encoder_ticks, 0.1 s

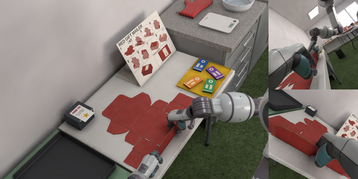R joints 21 14 -43 112 -10 -81 46, 532 27 24, 0 1 -100, 100 0 0, 0, tips 22 51 150, 28 67 153, 5 68 152. L joints 14 38 -8 85 118 -80 -97, 499 257 50, 6 -67 -74, -6 74 -67, 10, tips 21 -39 153, 30 -69 155, 6 -70 155. Torso joints 539. Base. Camera 22 942 1338, 46 -55 -69, -81 -58 -8
2290,2213,1559,3321,1934,1130,2571,0,22,51,150,28,67,153,5,68,152,2208,2476,1953,3020,3389,1140,949,10,21,-39,153,30,-69,155,6,-70,155,539,0,0,2048

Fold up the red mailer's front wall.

2289,2212,1558,3316,1931,1132,2572,0,26,75,140,29,48,144,6,61,149,2178,2465,1967,3024,3411,1130,929,1,21,-44,153,30,-64,155,6,-65,155,538,0,0,2048
